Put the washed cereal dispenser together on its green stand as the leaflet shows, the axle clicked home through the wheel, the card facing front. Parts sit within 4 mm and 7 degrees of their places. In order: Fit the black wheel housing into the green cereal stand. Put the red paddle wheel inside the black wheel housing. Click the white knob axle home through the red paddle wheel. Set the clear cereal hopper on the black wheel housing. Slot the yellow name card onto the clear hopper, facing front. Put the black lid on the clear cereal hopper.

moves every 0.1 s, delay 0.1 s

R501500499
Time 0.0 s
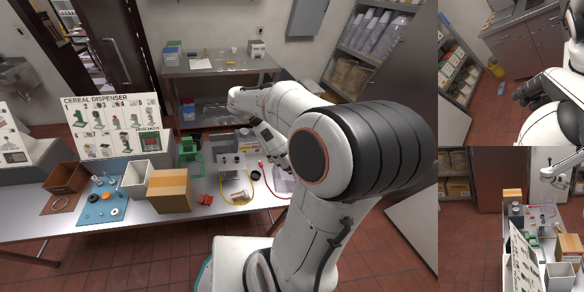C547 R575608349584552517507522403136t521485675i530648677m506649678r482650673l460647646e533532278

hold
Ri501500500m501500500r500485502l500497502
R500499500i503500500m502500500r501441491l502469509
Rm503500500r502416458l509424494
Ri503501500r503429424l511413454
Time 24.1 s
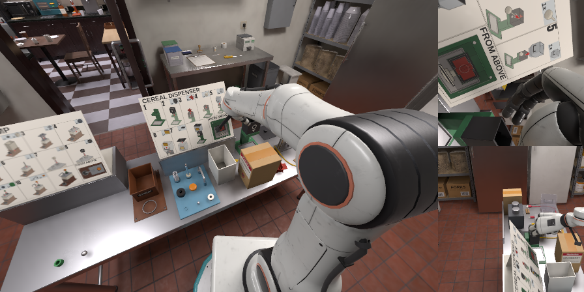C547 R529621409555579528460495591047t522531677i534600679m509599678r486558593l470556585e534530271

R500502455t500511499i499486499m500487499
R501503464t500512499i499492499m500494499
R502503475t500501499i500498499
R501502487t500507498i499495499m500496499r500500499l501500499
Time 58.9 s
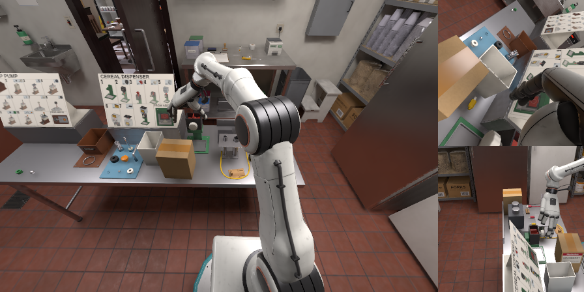C547 R458623417507597525400507504136t521486675i534645678m509648678r486557594l470555585e520548308

R470474514508505513500m500495500
R466466517510507516500m500496500
R467462519512508518500
R471457522513510519500t500502500i500509497m500499500
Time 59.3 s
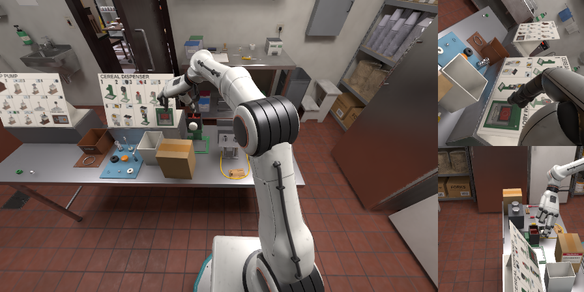C547 R444612424492593535401488511125t521492676i533636681m509642678r486557594l470555585e519547306

R476455523512512518500t500506501i500507498m500498500r500501498l500501498
R481452524512514518500t500499500i501505497m500499500r500501500l500501500
R488451525511516518500t500498500i501504498m500500501r500500501
R497451525510520518500m500501500l501499501
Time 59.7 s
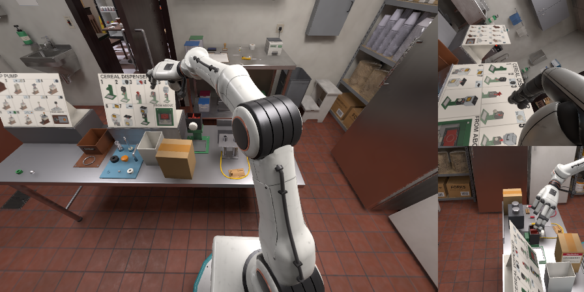C547 R432593435477582553411460523123t521496677i533640680m509640678r486557593l469556584e518545303

R506454524509523517500i500500499
R515462521506525515500
R523469517502525513500i500499500
R525481510499523510500
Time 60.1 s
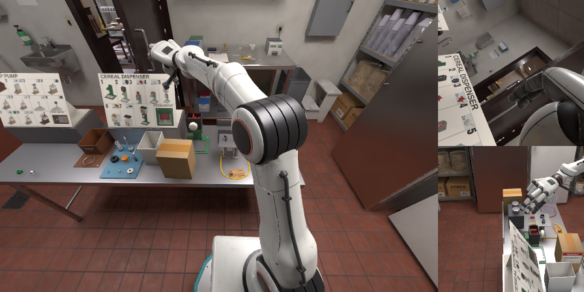C547 R434574447478570568436437544127t521492677i534641678m509641678r486557594l470555585e518542298

R525489504497520507500
R525498500494520506500
R528507493489522505500
R530517484485522504500
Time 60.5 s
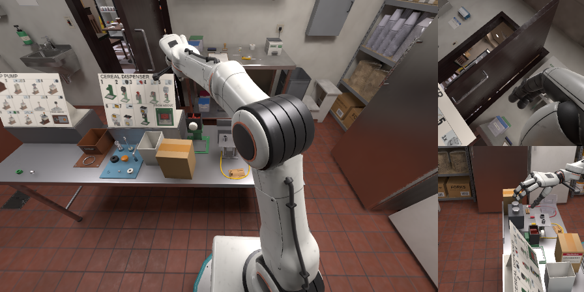C547 R446570450490572569462433564127t521492677i534641678m509641678r486557594l470555585e518540294

R528526473481521504500
R523530466479518503500
R515530463480514502500
R509527464481511501500
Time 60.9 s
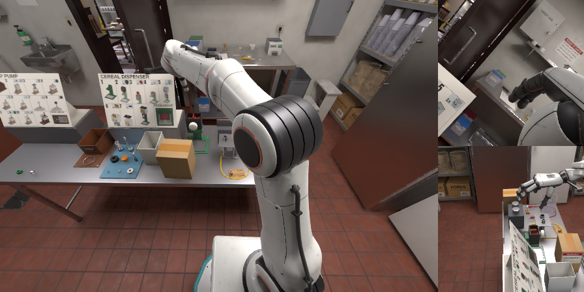C547 R458581439502587549490451587127t521492677i534641678m509641678r486557594l470555585e518538290

R505520470485507501500
R503513479489504500500
R502505489
R501500496497500500500
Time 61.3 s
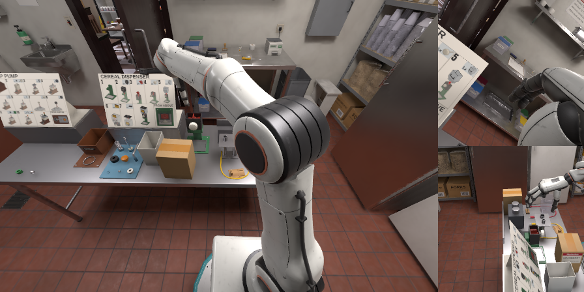C547 R460591426504595530501470596127t521492677i534641678m509641678r486557594l470555585e518537287

hold
hold
R502507500502500499500
R504516502504501499500
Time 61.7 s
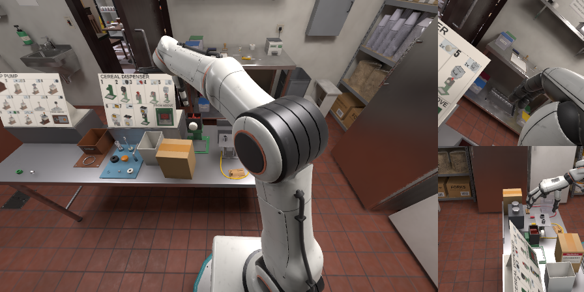C547 R460591425504596527501473596127t521492677i534641678m509641678r486557594l470555585e518537288

R504522503504501500500
R504522502503500500500
R504520501502500500500
R503517501502500500500
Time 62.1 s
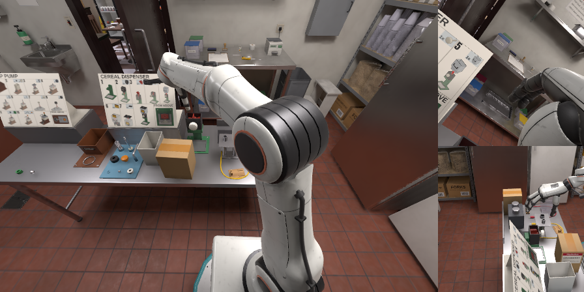C547 R461600427506595532502468595127t521492677i534641678m509641678r486557594l470555585e518537287

R502515500
R501513499
R501507499
hold
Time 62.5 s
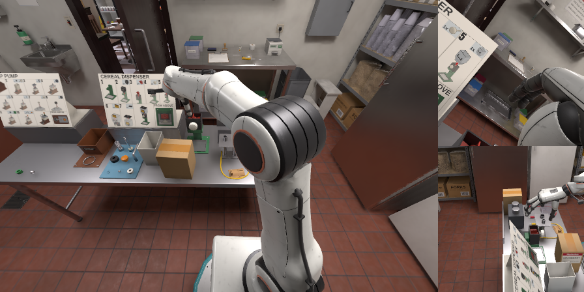C547 R462607427506594534502466594127t521492677i534641678m509641678r486557594l470555585e517538288

hold
Rt500503500i500497500m500497500
Rt500508500i500492500m500491500
Rt500512500i500488500m500488500
Rt500511500i500488500m500488500
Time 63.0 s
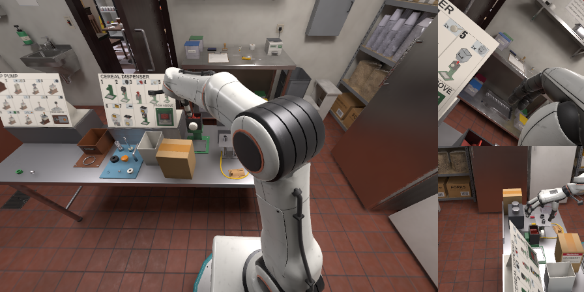C547 R462608427506594534502466594115t521498677i534635678m509635678r486557594l470555585e517538288

Rt500511500i500489500m500489500
Rt500507500i500497500m500496500r500500499l500501499
Rt499500500i500499500m500499500l500501500
Rt500499500i500499500m500499500
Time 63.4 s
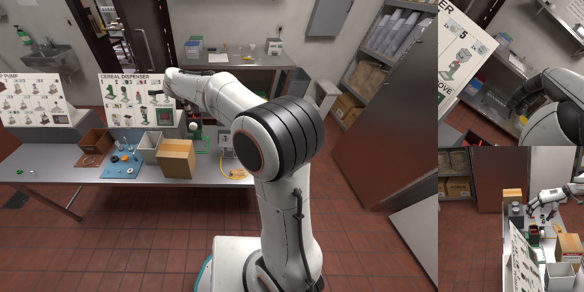C547 R462608427506594533502466594093t521510677i534624678m509624678r486557593l470556584e517538288

Rt500510500i500493500m500493500r500501498l500500499
Rt500501500i500498500m500498500r500500501l500499500
Rt500505500i500497500m500497500r500501500
Rt500497500i500502500m500502500r500500501
hold
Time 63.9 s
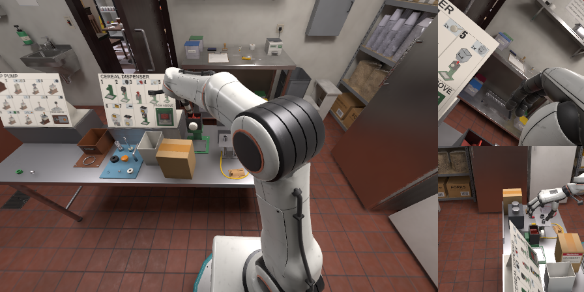C547 R462608427506594533502466594086t521513677i534620678m509620678r486557593l469555584e517538288

hold
R502488500t500494500i500505500m500505500
R503476502500501500500t500489500i500510500m500511500
R510462503499501498500t500485500i500515500m500515500
R519460503497501495500t500487500i500513500m500513500
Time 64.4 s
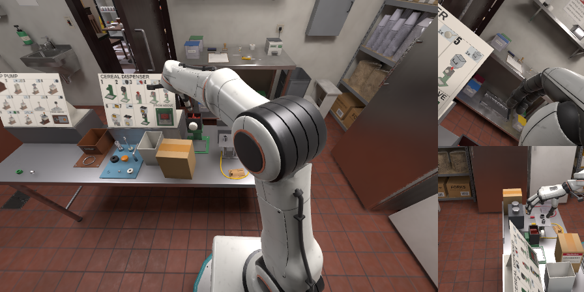C547 R463601428506594533502467594102t521505677i534628678m509629678r486557594l469555584e518537288

R536471502492501492500
R550493500487500489500
R556510499485498488500
R556519496484497489500
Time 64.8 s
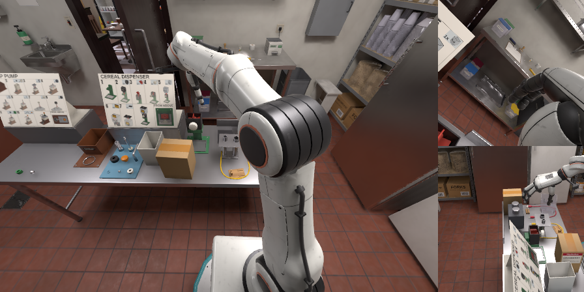C547 R480593428519596519499481598123t521494677i534639678m509639678r486557594l469555584e520538290

R553524493484496490500
R552526491484496491500
R552527488483495492500
R553527486483494494500
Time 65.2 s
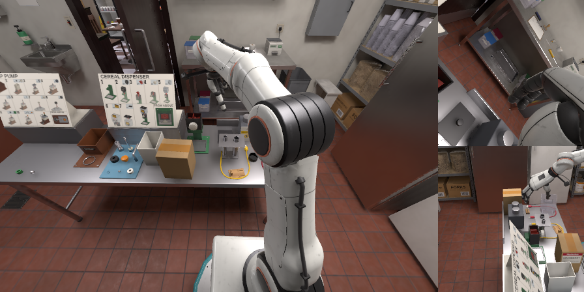C547 R504604424532595497491506599123t521494677i534639678m509639678r486557594l469555584e524539294

R553526483482493496500
R551525481481492497500
R550525479481490499500
R550524476481488502500
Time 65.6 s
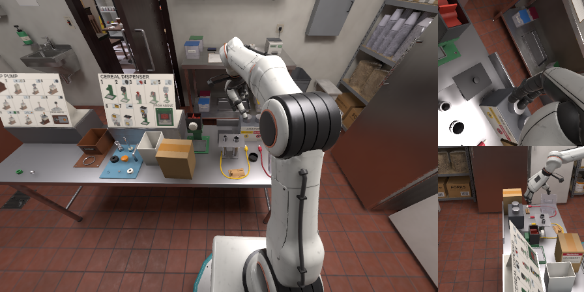C547 R526616415539589476480534592123t521494677i534639678m509639678r486557594l469555584e530541299

R550523474482486506500
R550522472482484509500
R549521471484483512500
R546519471487482515500
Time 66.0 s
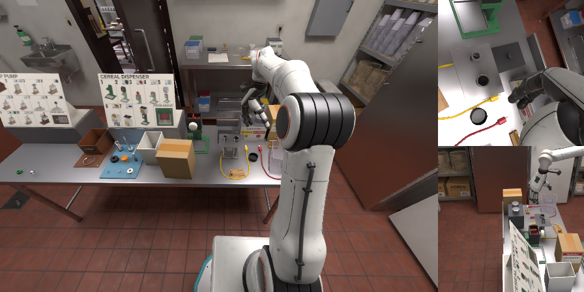C547 R548626403537585462455553572123t521494677i534639678m509639678r486557594l469555584e538543303

R543516472490481518500
R539513475494481521500
R534510479499483522500
R533508482503484522500
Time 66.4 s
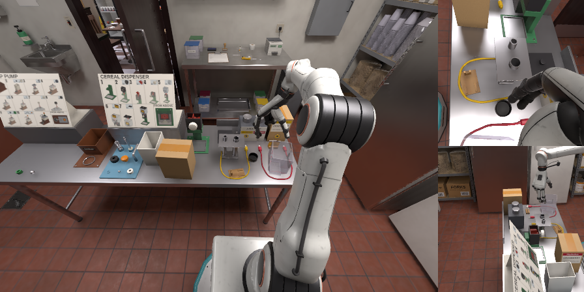C547 R564633392523589462423541548123t521494677i534639678m509639678r486557594l469555584e550545306

R530505485507485522500
R529503487511486521500
R526500490513489519500
R524499493514491517500
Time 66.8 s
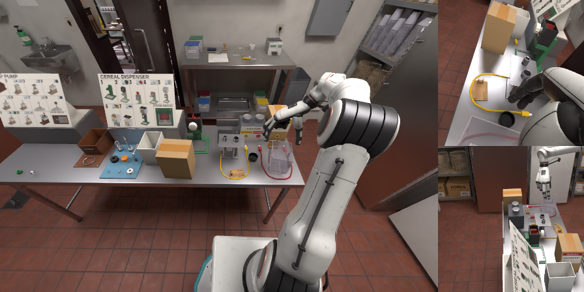C547 R576635387500598479405506532123t521494677i534639678m509639678r486557594l469555584e562549306

R518498496512494513500
R512498497508497508500
R506499498504498503500
hold
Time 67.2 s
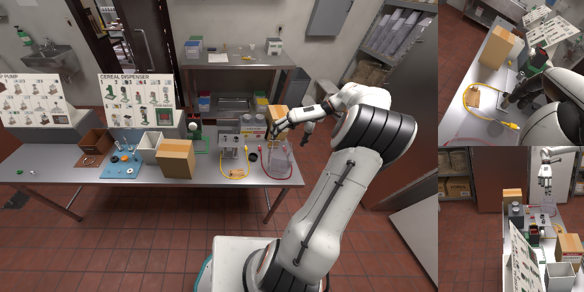C547 R582635387483598495404485523123t521494677i534639678m509639678r486557594l469555584e570551304

hold
R499499499
R499498499500500500500
hold
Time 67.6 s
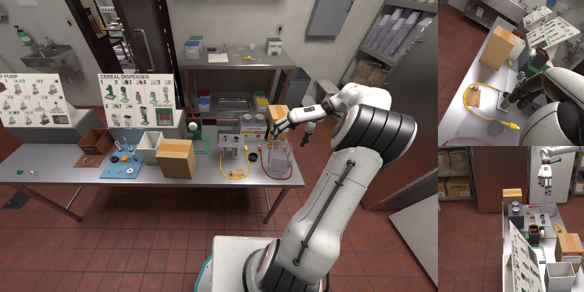C547 R582635387483598495404485522123t521494677i534639678m509639678r486557594l469555584e570551304

R498505498
R496515497
R494523496
R492528495
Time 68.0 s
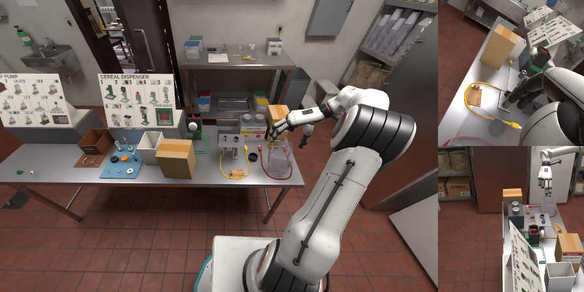C547 R581639386483598495404485522123t521494677i534639678m509639678r486557594l469555584e570551305

R493526495500500500500
R496524495
R498520496
R498518497
